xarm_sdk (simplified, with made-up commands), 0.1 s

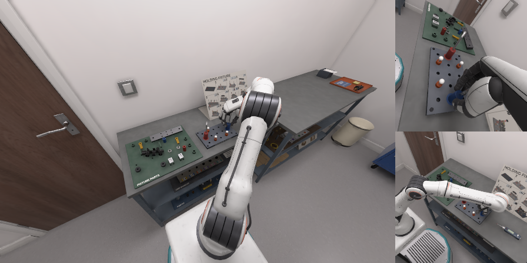R 507 -390 69, 0 0 -100, 50 87 0, 19, tips 21 45 176, 34 86 178, 9 86 178, -14 57 93, -30 56 83. Base. Head -28 45. Camera 14 115 658, 63 -34 -70, -47 -88 0
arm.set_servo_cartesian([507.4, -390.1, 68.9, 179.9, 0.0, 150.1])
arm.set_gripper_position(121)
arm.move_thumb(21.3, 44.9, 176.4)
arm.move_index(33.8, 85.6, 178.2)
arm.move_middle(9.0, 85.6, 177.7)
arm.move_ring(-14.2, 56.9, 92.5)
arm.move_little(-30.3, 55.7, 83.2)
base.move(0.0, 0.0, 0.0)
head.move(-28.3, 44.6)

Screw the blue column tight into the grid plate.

arm.set_servo_cartesian([507.9, -390.0, 68.6, 179.9, -0.1, 148.1])
arm.set_gripper_position(20)
arm.move_thumb(24.5, 72.9, 166.8)
arm.move_index(31.8, 73.6, 174.2)
arm.move_middle(8.2, 73.4, 172.1)
arm.move_ring(-14.2, 56.9, 88.5)
arm.move_little(-29.3, 56.7, 79.2)
base.move(0.0, -0.1, 0.0)
head.move(-28.2, 44.6)
